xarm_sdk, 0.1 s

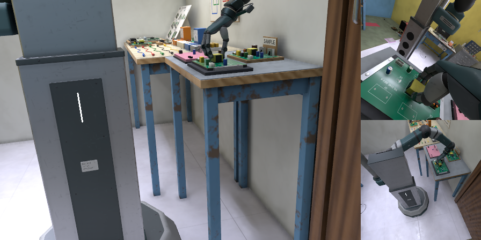R 88 -482 851, -11 1 -99, 4 100 1, 27, tips 15 25 124, 24 67 125, 7 68 125. Base. Camera -1027 -72 993, 93 -22 -31, -25 -97 -6
arm.set_servo_cartesian([88.3, -482.3, 851.2, 179.6, -6.2, 177.8])
arm.set_gripper_position(241)
arm.move_thumb(15.2, 25.4, 124.0)
arm.move_index(24.3, 67.4, 125.4)
arm.move_middle(6.8, 67.8, 124.9)
base.move(0.0, 0.0, 0.0)

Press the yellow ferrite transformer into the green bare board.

arm.set_servo_cartesian([88.3, -482.3, 838.2, 179.5, -6.4, 177.9])
arm.set_gripper_position(101)
arm.move_thumb(19.1, 62.0, 109.1)
arm.move_index(21.3, 48.4, 119.4)
arm.move_middle(5.8, 50.9, 118.1)
base.move(-0.2, 0.0, 0.0)
